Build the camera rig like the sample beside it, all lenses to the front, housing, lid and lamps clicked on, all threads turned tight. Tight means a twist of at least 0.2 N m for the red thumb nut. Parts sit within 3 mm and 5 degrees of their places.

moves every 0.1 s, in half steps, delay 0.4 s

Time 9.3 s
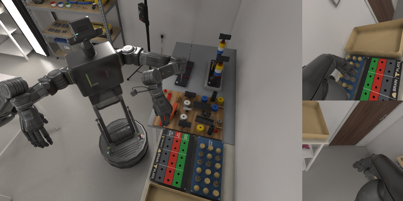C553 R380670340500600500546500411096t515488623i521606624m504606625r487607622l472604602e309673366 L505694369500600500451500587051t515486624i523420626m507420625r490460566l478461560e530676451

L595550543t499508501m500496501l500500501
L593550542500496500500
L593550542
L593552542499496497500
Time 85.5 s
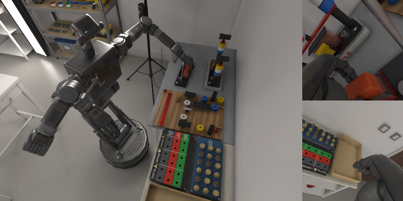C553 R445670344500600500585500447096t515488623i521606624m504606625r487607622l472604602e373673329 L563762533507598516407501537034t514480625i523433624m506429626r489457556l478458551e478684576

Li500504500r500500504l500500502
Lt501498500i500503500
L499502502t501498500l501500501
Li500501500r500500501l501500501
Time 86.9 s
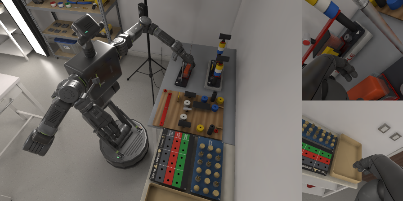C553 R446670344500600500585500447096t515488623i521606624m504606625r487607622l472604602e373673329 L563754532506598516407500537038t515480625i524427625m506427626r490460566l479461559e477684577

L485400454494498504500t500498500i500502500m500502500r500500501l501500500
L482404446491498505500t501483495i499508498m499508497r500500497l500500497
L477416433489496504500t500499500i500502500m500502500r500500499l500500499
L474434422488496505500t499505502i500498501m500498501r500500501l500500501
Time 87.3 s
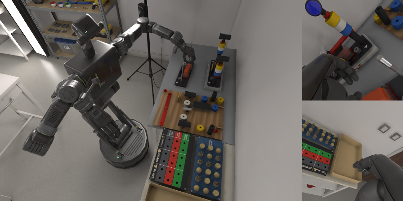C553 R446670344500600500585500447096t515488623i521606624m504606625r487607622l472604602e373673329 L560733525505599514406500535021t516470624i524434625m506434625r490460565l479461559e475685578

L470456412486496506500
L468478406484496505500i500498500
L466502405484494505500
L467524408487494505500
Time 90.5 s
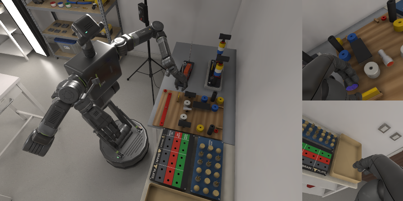C553 R446670344500600500585500447096t515488623i521606624m504606625r487607622l472604602e373673329 L541751469495599483403500526020t515470625i523436625m506435625r490460566l479461560e500684558

Le495524502
Le495522502
Le492528503
Le492528503
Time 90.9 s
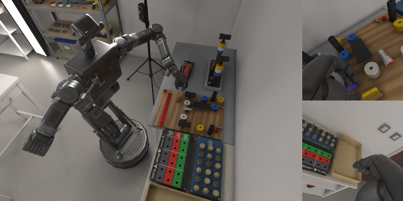C553 R446670344500600500585500447096t515488623i521606624m504606625r487607622l472604602e373673329 L541751469495599483403500526020t515470625i523436625m506435625r490460566l479461560e499690559

Le491532500
Le491534500
Le489536499
Le488540496
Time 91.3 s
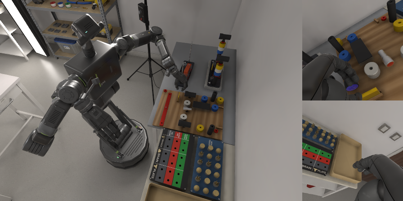C553 R446670344500600500585500447096t515488623i521606624m504606625r487607622l472604602e373673329 L541751469495598483403500526020t515470625i523436625m506435625r490460566l479461560e497695559

Le487544496
Le486548493
Le483554489
Le480560486
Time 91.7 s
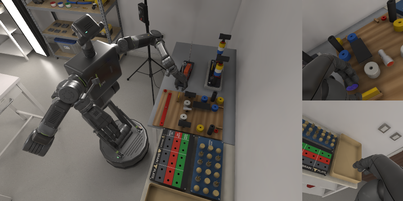C553 R446670344500600500585500447096t515488623i521606624m504606625r487607622l472604602e373673329 L541751469495598483403500526020t515470625i523436625m506435625r490460566l479461560e496702559

Le478562480
Le484546483
hold
hold
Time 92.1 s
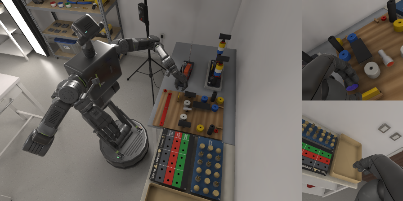C553 R446670344500600500585500447096t515488623i521606624m504606625r487607622l472604602e373673329 L541751469495598483403500526020t515470625i523436625m506435625r490460566l479461560e492712558

L498510499
L497524496
L496538494
L496544494
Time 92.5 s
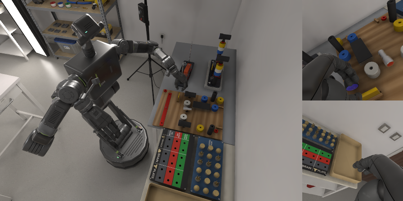C553 R446670344500600500585500447096t515488623i521606624m504606625r487607622l472604602e373673329 L541751469495598483403500526020t515470625i523436625m506435625r490460566l479461560e489721555

L496544494
L497542492
L498532495
L499522497
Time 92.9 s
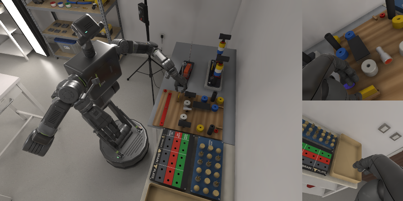C553 R446670344500600500585500447096t515488623i521606624m504606625r487607622l472604602e373673329 L541757468495599483403500526020t515470625i523436625m506435625r490460566l479461560e488723554

L499510497
hold
hold
hold
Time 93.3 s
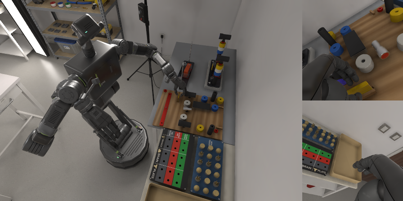C553 R446670344500600500585500447096t515488623i521606624m504606625r487607622l472604602e373673329 L540765467495599483403500526020t515470625i523436625m506435625r490460566l479461560e486727553

L499500502500502500500t500493500i500504500m500505500
hold
Lt500493500i500505500m500505500
L500498500t500494500i500505500m500505500
Lt500494500i500505500m500505500
Lt500495500i500505500m500505500
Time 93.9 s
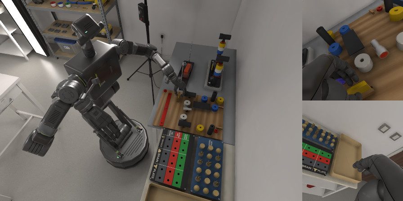C553 R446670344500600500585500447096t515488623i521606624m504606625r487607622l472604602e373673329 L540766466495598483404500526017t515469625i523436625m506436625r490460566l479461560e486727553

Lt500498499i500505500
Lt501493497i500502499m500503498
Lt502485494i499504497m500505496r500500497l500500498
Lt502478491i498507496m499508495
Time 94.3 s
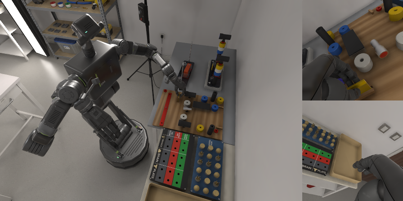C553 R446670344500600500585500447096t515488623i521606624m504606625r487607622l472604602e373673329 L540766466495598483404500527003t515461625i524443625m506443626r490460566l479461560e486727553

Lt502479491i498509496m499509495r500500497l501500497
Lt502480492r500500497
Lr500500497l501499498
Lr500500497l500500498
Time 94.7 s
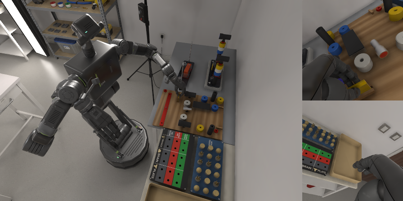C553 R446670344500600500585500447096t515488623i521606624m504606625r487607622l472604602e373673329 L540766466495598483404500527000t515459624i524444625m507445625r490460566l479461559e486727553

L500488500r500500497l500500498
L500470500
L499446502r500499497l500499498
L499426502
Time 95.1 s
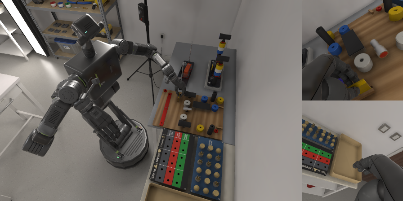C553 R446670344500600500585500447096t515488623i521606624m504606625r487607622l472604602e373673329 L540766466495598483404500527000t515458624i524444625m506444625r490460562l479460556e486727553

L502408510
L504398520r499499499l500499498
L504390529
L506390534
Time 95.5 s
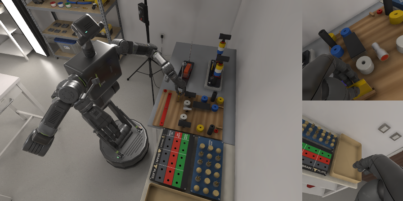C553 R446670344500600500585500447096t515488623i521606624m504606625r487607622l472604602e373673329 L540761467495599483404500527000t515458624i524444625m506444625r490460559l479460554e487726553

L505390536500502500500r500499499
L506388538
L506392538500502500500
L506392538
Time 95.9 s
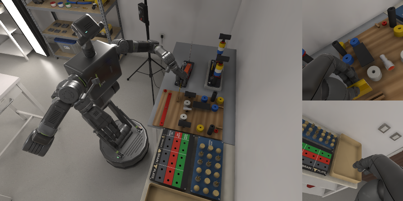C553 R446670344500600500585500447096t515488623i521606624m504606625r487607622l472604602e373673329 L541740470496599483404500527000t515458624i524444625m506444625r490458557l478459551e492717555

L506398547500502500500
L509408563
L512426580499504502500
L514452589499504502500e463470544
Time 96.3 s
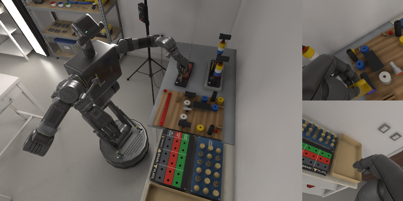C553 R446670344500600500585500447096t515488623i521606624m504606625r487607622l472604602e373673329 L542717478496599484404500528000t515458624i524444625m506444625r490458556l478459551e495706558

L515472597500504500500e467512526
L516490604501504498500e479554503
L516508608500504500500e482572491
L516534604502504501500e477572493
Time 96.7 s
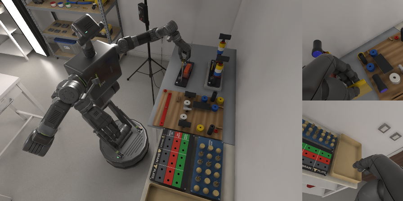C553 R446670344500600500585500447096t515488623i521606624m504606625r487607622l472604602e373673329 L544698491495598483404500529000t515458624i524444625m506444625r490458556l478459551e493696564

L515554597e467562499
L512576580502502501500e462566497
L509588563502502501500e459572489
L507600548e458570486
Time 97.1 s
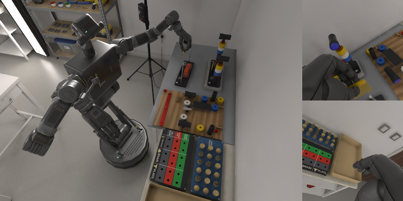C553 R446670344500600500585500447096t515488623i521606624m504606625r487607622l472604602e373673329 L547696512495598483405501532000t515458624i524444625m506444625r490458556l478459551e488704566

L506604541503502499500
L506606538
L506604538
L505602536
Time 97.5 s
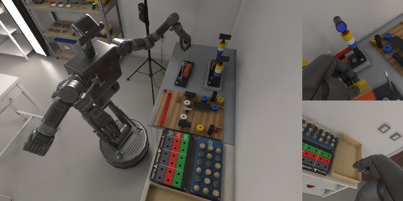C553 R446670344500600500585500447096t515488623i521606624m504606625r487607622l472604602e373673329 L550710529494598483406500534000t515458624i524444625m506444625r490458556l478459551e480719565

L504596529500502500500
L503578517
L501556507
L500524500
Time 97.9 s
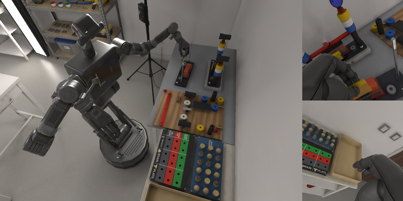C553 R446670344500600500585500447096t515488623i521606624m504606625r487607622l472604602e373673329 L551732538494598484406500535000t515458624i524444625m506444625r490458556l478459551e471731562

hold
hold
hold
hold
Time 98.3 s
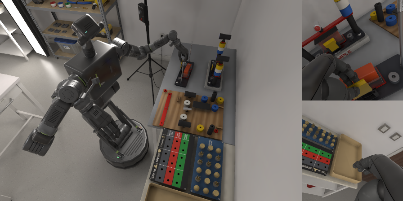C553 R446670344500600500585500447096t515488623i521606624m504606625r487607622l472604602e373673329 L552749543494598483407500536000t515458624i524444625m506444625r490458556l478459551e465737559

hold
L501498498
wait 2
L497506496498500495500t503481492i498510496r500499500
L496512498497500492500
L496518498496500494500
L498516499
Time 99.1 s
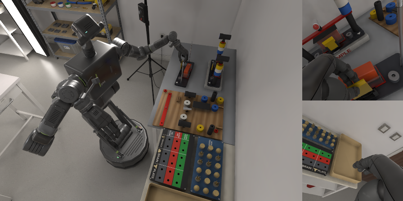C553 R446670344500600500585500447096t515488623i521606624m504606625r487607622l472604602e373673329 L552750543494598484407500536000t515458624i524444625m506444625r490458556l478459551e464738559

L498518499
L500514500
L501508498
hold
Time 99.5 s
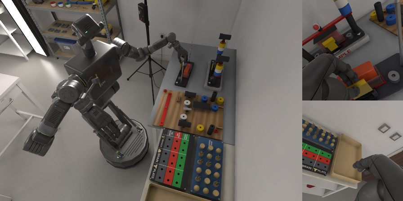C553 R446670344500600500585500447096t515488623i521606624m504606625r487607622l472604602e373673329 L551753542498598482407504536000t515458624i524444625m506444625r490457556l478459551e462740557

hold
L499498497
L499492497
L498488499
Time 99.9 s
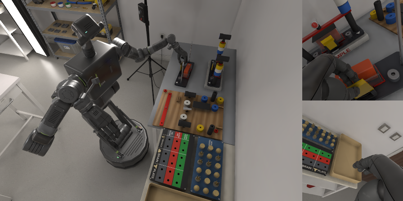C553 R445670344500600500585500447096t515488623i521606624m504606625r487607622l472604602e373673329 L551755543498598482407505536000t515458624i524445625m506444625r490457556l478459551e461741556

L497488501
hold
L498496499
L498502499
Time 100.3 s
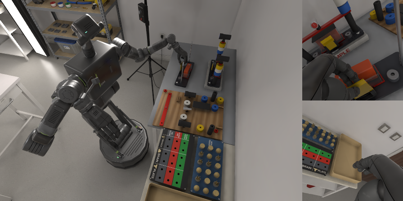C553 R446670344500600500585500447096t515488623i521606624m504606625r487607622l472604602e373673329 L551755542498598482407505536000t515458624i524445625m506444625r490457556l478459551e461741557

L498506499
L499510497
L501510498
L500508500
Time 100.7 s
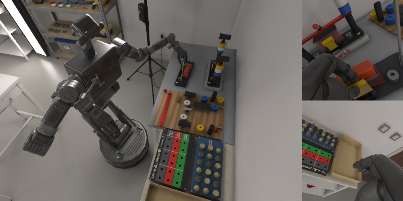C553 R446670344500600500585500447096t515488623i521606624m504606625r487607622l472604602e373673329 L551753543498598482407505536000t515458624i524445625m506444625r490457556l478459551e461741557

hold
hold
hold
L501500498
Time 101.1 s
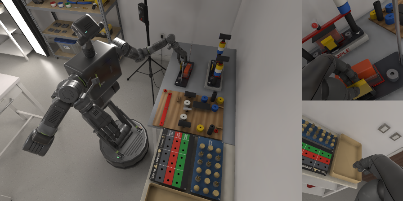C553 R445670344500600500585500447096t515488623i521606624m504606625r487607622l472604602e373673329 L551755543498598482407505536000t515458624i524444625m506445625r490457556l478459551e461741557

L501494498502500501500
L503494499
L504494500
L504498500
L503502499
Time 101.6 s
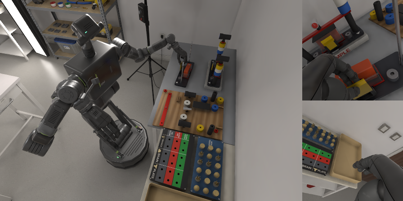C553 R445670344500600500585500447096t515488623i521606624m504606625r487607622l472604602e373673329 L550755543498598482407505536000t515458624i524445625m506445625r490457556l478459551e461741557

L501506498
L501508498
L500506500
L498504499
